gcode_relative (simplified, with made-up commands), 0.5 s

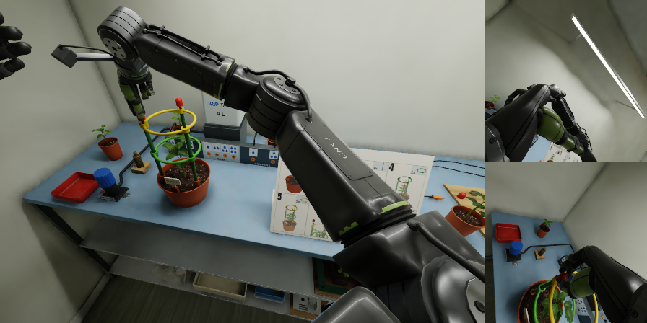R 666 -47 1180, 5 1 -100, 100 5 5, 11, tips 15 34 124, 24 60 125, 5 60 125, -10 40 61, -21 40 54. L 400 76 1380, -33 -94 7, -90 29 -34, 96, tips 15 12 123, 21 -106 124, 4 -106 125, -13 -107 122, -28 -104 102. Base. Head -30 40. Camera 98 -42 1423, 66 -38 -64, -50 -87 0

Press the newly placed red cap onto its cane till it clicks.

T1 G91 G1 X0.0 Y0.0 Z3.7 A0.0 B0.0 C0.0 S0.0
T1 M100 (ring) 0.1 0.9 -3.0
T1 M100 (little) -0.5 0.5 -2.0
